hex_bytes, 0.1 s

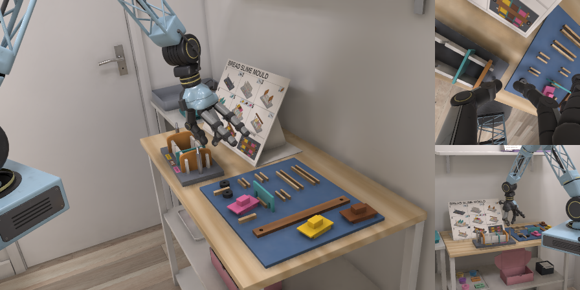R -80 496 1128, 16 99 -3, 76 -14 -63, 22, tips 0 -23 175, 30 124 157, 0 22 178, -30 124 157. Camera 633, -4 42 91, 99 11 0

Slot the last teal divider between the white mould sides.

7C38AB82981D7C8723DB3800800800800800800800800800800800800
